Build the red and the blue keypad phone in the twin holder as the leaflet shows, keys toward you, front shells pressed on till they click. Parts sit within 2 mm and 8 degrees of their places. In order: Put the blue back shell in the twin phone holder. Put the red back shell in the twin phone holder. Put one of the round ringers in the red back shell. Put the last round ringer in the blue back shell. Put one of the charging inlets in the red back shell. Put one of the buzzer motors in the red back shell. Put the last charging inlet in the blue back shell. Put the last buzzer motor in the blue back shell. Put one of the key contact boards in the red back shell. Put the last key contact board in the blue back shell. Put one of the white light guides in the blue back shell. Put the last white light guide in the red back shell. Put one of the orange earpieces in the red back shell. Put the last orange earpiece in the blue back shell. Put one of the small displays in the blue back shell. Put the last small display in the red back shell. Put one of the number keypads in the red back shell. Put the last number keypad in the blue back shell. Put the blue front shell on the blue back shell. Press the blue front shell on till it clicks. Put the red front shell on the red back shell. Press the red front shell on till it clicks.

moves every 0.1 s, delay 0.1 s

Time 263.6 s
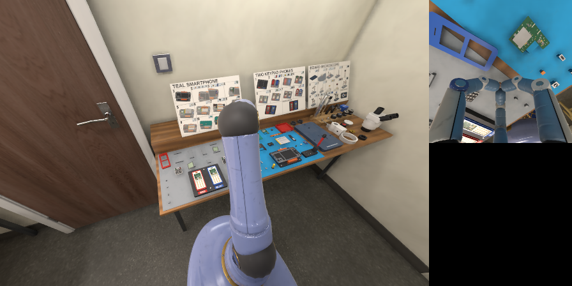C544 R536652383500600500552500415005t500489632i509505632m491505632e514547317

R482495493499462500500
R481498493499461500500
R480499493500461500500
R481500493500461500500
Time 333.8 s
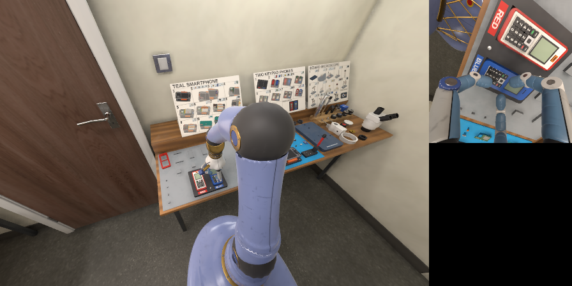C544 R500652353500600500467500594032t500476633i520512633m479513633e518536294

hold
R490495503500499500500t500497500i503502500m497501500
R479489507t500492500i508505501m492504500
R466487512500499500500t500489505i512507508m488507507
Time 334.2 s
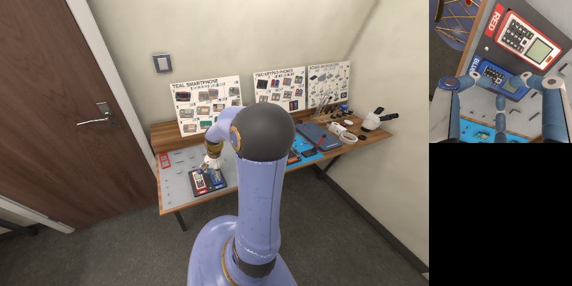C544 R497650353500600500466500594035t500474633i522513632m478513633e518536294

R458488515500498500500t500487509i511507509m489507509
R452493517500498500500i507504507
R451497517500498500500t500496504
R451500517t500497502m499500501
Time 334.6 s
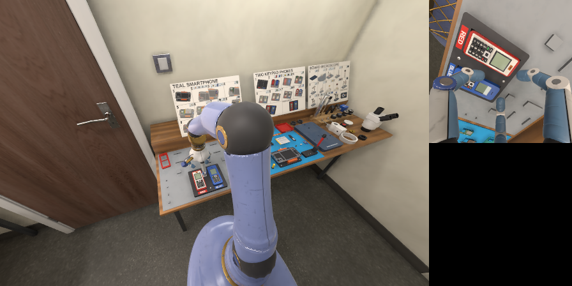C544 R480646360501600500464501593063t500460641i534520641m466520642e513538299

R451500517501498501500t500499500
R452500517501498501500t500500499
R452500517501498501500
R451501517500498501500
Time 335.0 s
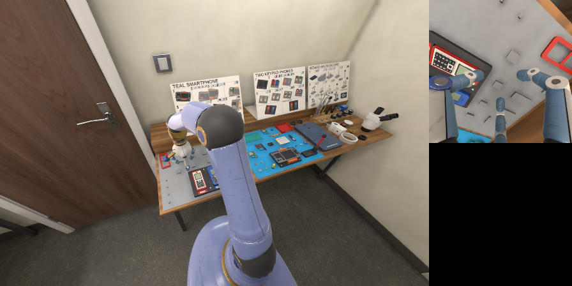C544 R459646367501600500461501592064t500460642i534520642m465520642e503545308

R451502517500498501500
R452505517501498501500
R456508516501498501500
R465508512
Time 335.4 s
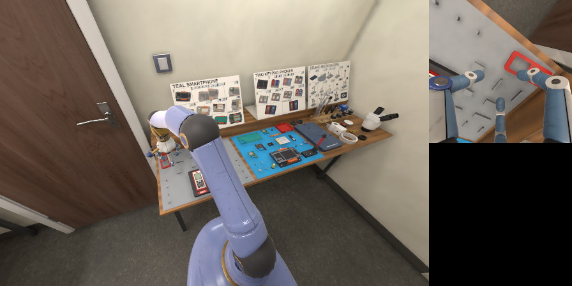C544 R438647373500600499459501591064t500460641i534520642m465520642e491555316

R476507508501499500500
R488504504
R496502502
hold
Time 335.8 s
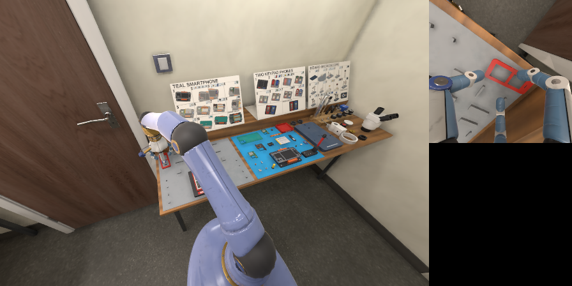C544 R429650376501600500458501591064t500461641i534520642m465520642e484564321

hold
R500511499
R500522497
R500525498500499500500
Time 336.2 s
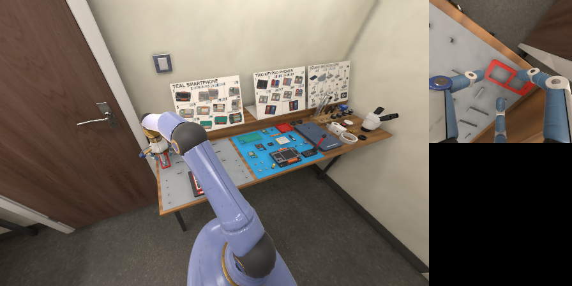C544 R429653376500600500458500591064t500461641i534520642m465520642e483564321

R500521499
R501513500
hold
Rt500499501
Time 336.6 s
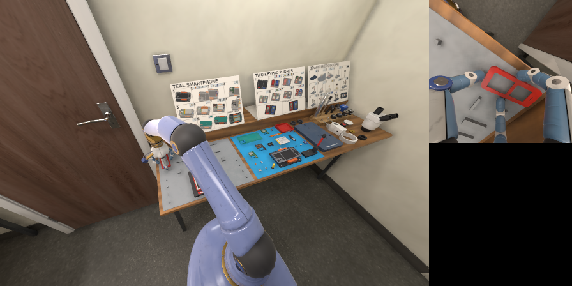C544 R429659376500600500457500590063t500461641i534520641m465520642e482566322

hold
Rt500501499i497498497m503498497
Rt500504497i499499500m502499499
R500504500500500500500t500504499i495497499m505497499
Rt500505499i494497499m506497499
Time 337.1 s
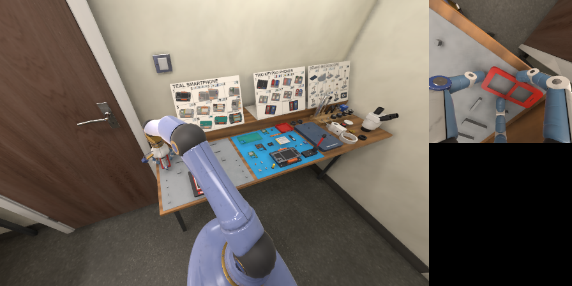C544 R429659376500600500457500590059t500463639i533519639m467519640e482566322

Ri494497499
hold
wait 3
R500498500
R500493500
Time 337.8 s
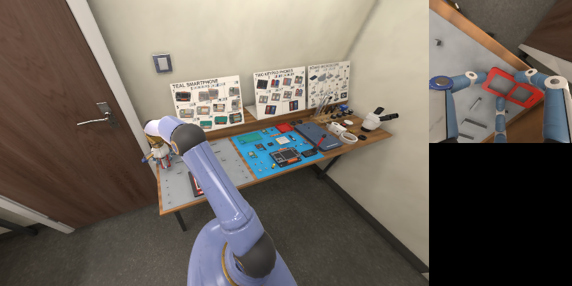C544 R429659376500600500457500590054t500465639i530517639m469517640e482566322

R500488500
R500486500t500501499i497499498m503499498
R500490500t500501499
hold
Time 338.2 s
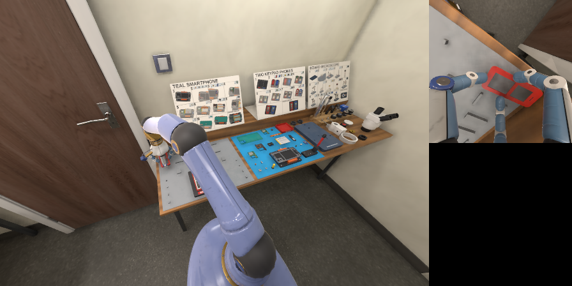C544 R429655376500600500457500590051t500467638i530516639m470516639e483565321

Rm503499499
hold
R501498500
R502490499
R505482497
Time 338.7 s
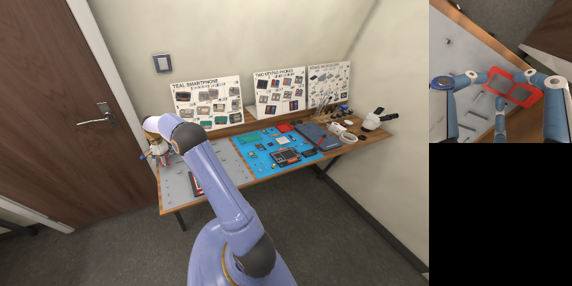C544 R429654376500600500457500590051t500467638i530516638m470516639e483565321

R516480490500501500500
R529485482499502500500e524472485
R538490475499502500500e528469482
R540496474499502499500
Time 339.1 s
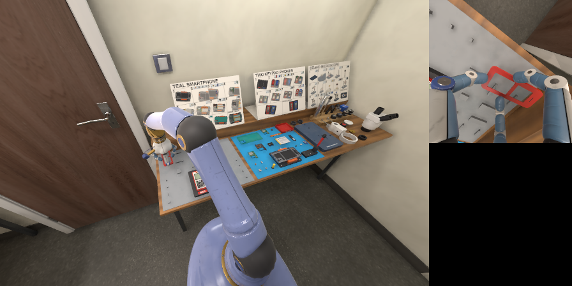C544 R438647370500600500459500591051t500467638i529516638m470516639e489557317

R541499473499502499500
R541499473499502499500t500497499i502503499m499502498
R541499473499503499500i502503498m499502497
R541500473i502503498m499502497
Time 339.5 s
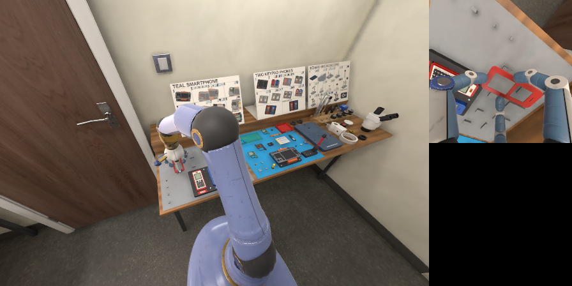C544 R455646359500600500461500592052t500466638i530517638m470517638e500545307

R541501474499502499500i501501499m499501499
R540503474498502499500
R538507475498502499500i500499501m500500501
R533511479499502499500
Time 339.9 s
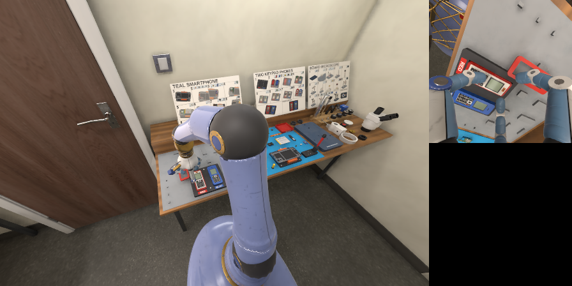C544 R472647348501600499464501593056t500464637i531519636m469518636e510538296

R524512485
R515510490499501499500i499500500
R508506495
hold
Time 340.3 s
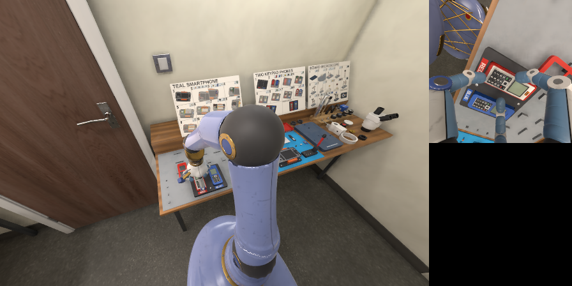C544 R481652343501600498466502594055t500464637i531518637m469518637e514536292

hold
hold
hold
R492494504t500498502i502501503m497501503
R484489510t500497504i504502505m496502505
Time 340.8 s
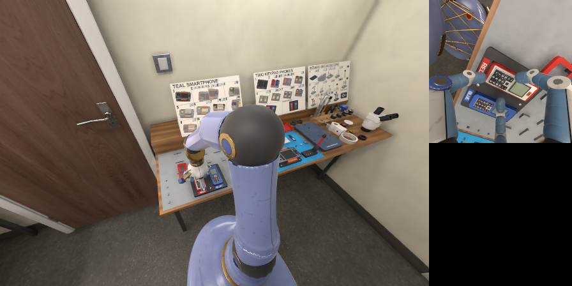C544 R482652342502600498466502594055t500464637i531518637m469518637e514536292

R474490517501501501500t500497504
R466494522
R462497524501501501500
R464497523
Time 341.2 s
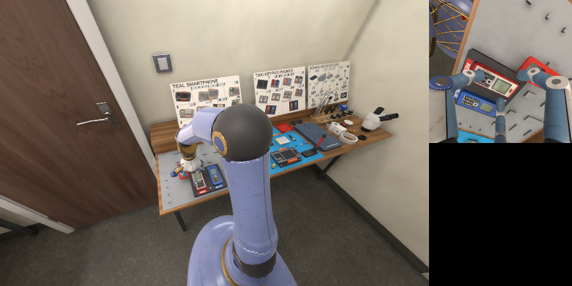C544 R472648349501600499467502594064t500461641i535520642m465520642e510538297

R473497518501501501500
R481497512t500499500
R491498506
R497499502
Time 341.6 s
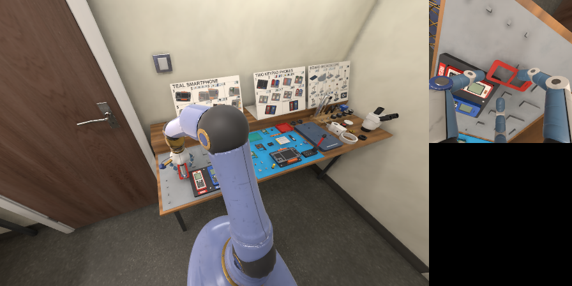C544 R459647356500600499468501595064t500461641i535520642m465520642e504542303

R500500500501500500500
hold
hold
R500502501497500500500
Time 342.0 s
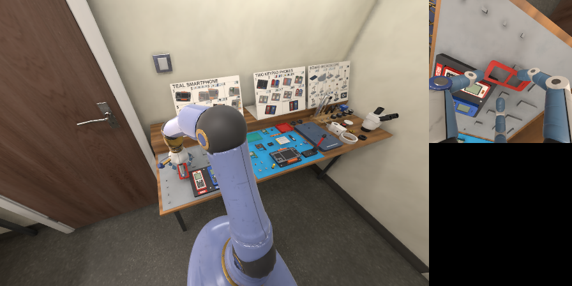C544 R459647357500600500468500595064t500460641i535520642m465520642e503543304

R500504501494500500500
R501506501492500500500
R501506501492500500500
R501509501492500499500
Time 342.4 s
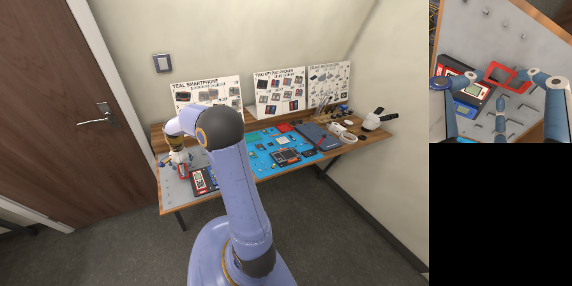C544 R459649357501600493468507595064t500460641i535520642m465520642e502545307

R501512500493500499500
R501515498
R501516497
R501511498
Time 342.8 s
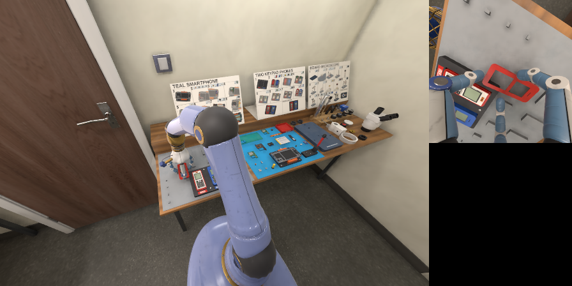C544 R459652357502599484468516594064t500460641i535520642m465520642e501548312

R500504500
hold
hold
Rt500504496i495497494m505498494
Rt500505497i497498499m503499499
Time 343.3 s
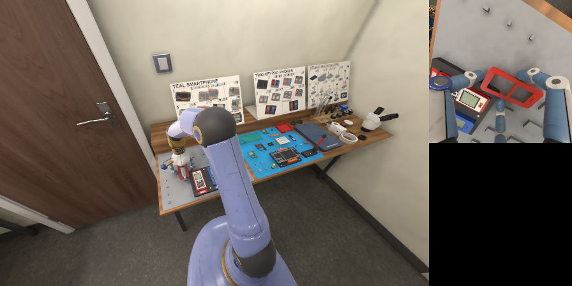C544 R459656356501599484468516594064t500460641i535520642m465520642e500549313

Rt500505499i494497499m506497499
Rt500499502i499499500m501499500
Rt500501501i495497497m505496497
Rt500504499i493496496m507496496
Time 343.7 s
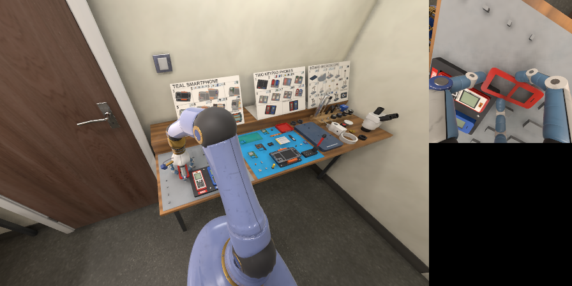C544 R459656356501599484468516594057t500464640i532518640m468518640e500549313

Ri493497497
Ri494498498
hold
hold
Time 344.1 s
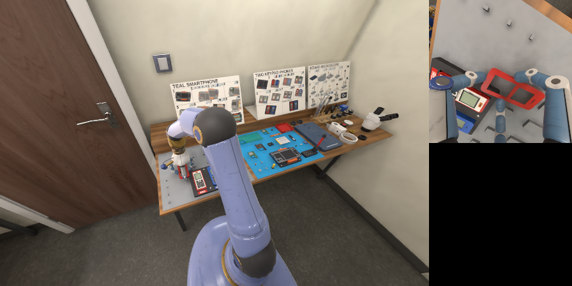C544 R459656356501599484468516594055t500465640i531517638m469518638e500549313

R500498499
R500494499502500500500
R500491499504500500500
R500491499506500500500i493499498
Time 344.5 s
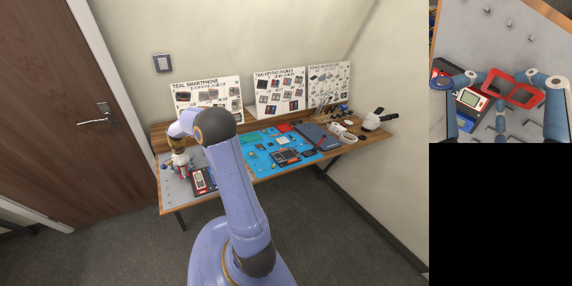C544 R459655356501599485468515594055t500465640i531517638m469517638e501548312

R500492500506500501500
R501494500506500501500
R501495500506500501500
R500495499506500500500m507498499
